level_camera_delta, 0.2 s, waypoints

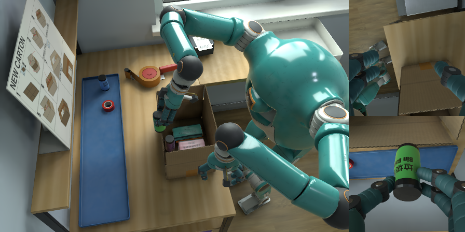R -64 821 592, -42 91 -5, 14 1 -99, 25, tips 0 -21 146, 12 21 147, -12 21 147. L 124 870 388, 0 100 -2, -100 0 5, 72, tips 0 46 146, 12 -44 146, -12 -44 147. Base. Camera 1144, -2 81 58, 100 2 0

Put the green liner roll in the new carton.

R554496488500500499496t500502500i500498499m500499500 L501500500500500500501t500501499i500500500m500500500 B500500500
